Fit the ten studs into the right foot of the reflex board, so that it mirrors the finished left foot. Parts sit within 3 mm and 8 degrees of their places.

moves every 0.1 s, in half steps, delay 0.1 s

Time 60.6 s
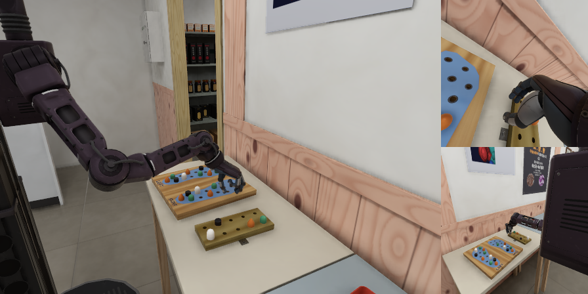C519 R510604430500600500600500510026t513520604i520559605m505559605r492534556l482533549e433564386

R538502425500532500500l500500501
R535502428500528500500
R530504436498522499500
R522504451498516499500
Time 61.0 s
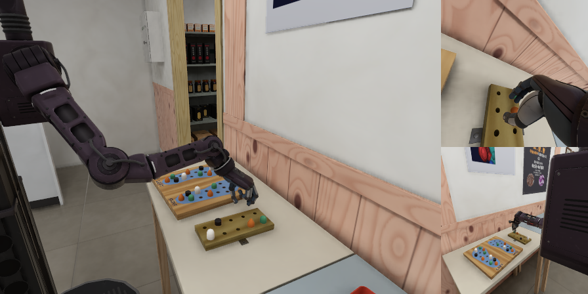C519 R518604414500600500599500487026t513520604i520559605m505559605r492534556l482533550e435562384

R517502466
R509502480499504497500
R503500491
R499500497500500500500
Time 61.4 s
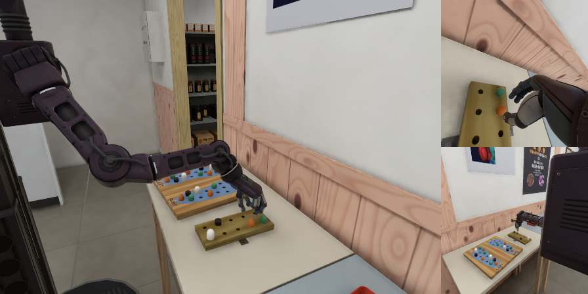C519 R522605406500600500598500479026t513520604i520559605m505559605r492534556l482533550e436560384

hold
hold
R499510502
R501522503
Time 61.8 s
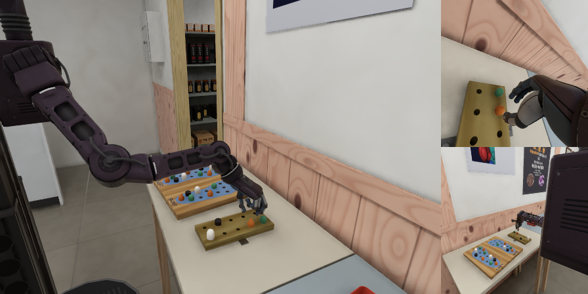C519 R522606405500600500598500479026t513520604i520559605m505559605r492534556l482533550e436560384

R501532503
R499536502
R497534503
R497524501t500503501i500494500m500496501
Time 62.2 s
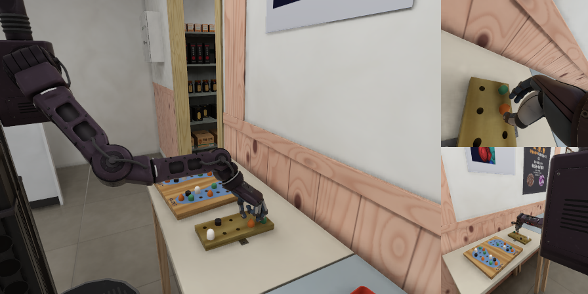C519 R523612405500600500598500479026t513520604i520559605m505559605r492534556l482533550e436561386

R497514501
R499508502t500504500i500494500m500495500
Rt500505500i500494500m500494500
Rt500505500i500494500m500494500
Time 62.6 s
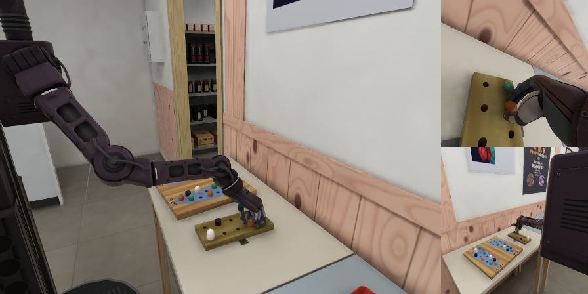C519 R523616406500600500598500479019t513522605i520553606m505555606r492534556l482533550e436561388

R497500501t500499500i500499500m500495500
Rt500505499i499497499m500498499
Rt501513496i498495498m500496497r500500498l500500498
Rt502518494i498492497m500494496
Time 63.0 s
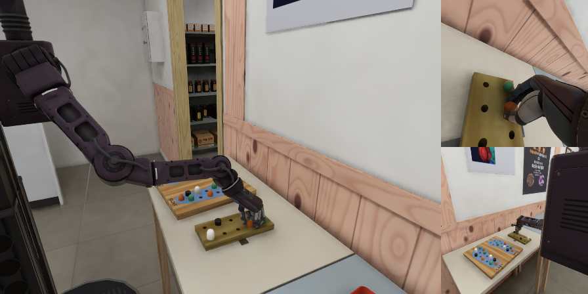C519 R523616406500600500598500479016t513523605i520551606m505552606r492534556l482533550e436561388

R497498501r500500497l501500498
R497488501t502517495i499490497m500492497l501501498
R497472501r500500498
R497452503r500500498l500500498
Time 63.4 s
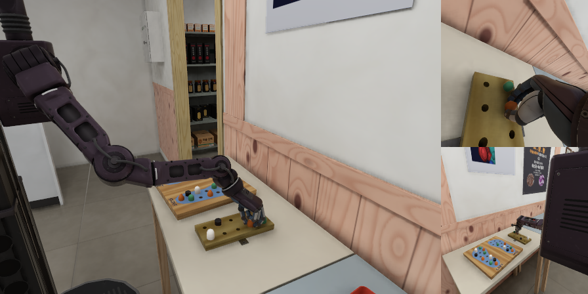C519 R523615406500600500598500479014t513525604i520551606m505552605r492533553l482533548e436561388

R494438511500498500500t502517494m500491496r500500498l500500498
R489444530500494500500t502518494r500500498
R481462553500490500500r500500498l500500498
R471482579500486500500i497490496m499491496r500500498
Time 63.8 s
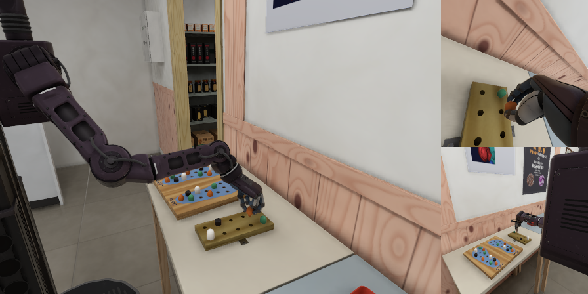C519 R522605408500600500598500481014t513525604i521550606m506552605r492533551l482534545e436560385

R465494596500482500500e497512525
R465498602500480500500
R464498604500478500500r500501499l500501499
R461500607500478500500
